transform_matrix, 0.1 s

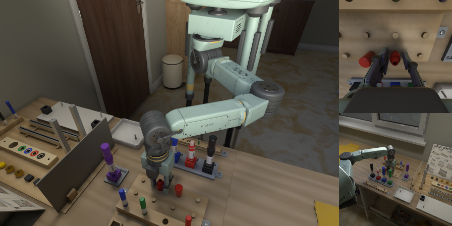R 738 112 768, 0 0 -100, 21 -98 0, 36. Base. Camera 1020 357 1355, -64 -46 -62, -57 82 -2
matrix: 0.978 0.208 -0.003 0.738 0.208 -0.978 0.002 0.112 -0.002 -0.002 -1.000 0.768; gripper: 0.036
base: 0.000 0.000 0.000

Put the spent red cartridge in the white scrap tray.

matrix: 0.978 0.208 -0.003 0.736 0.208 -0.978 0.002 0.112 -0.002 -0.002 -1.000 0.791
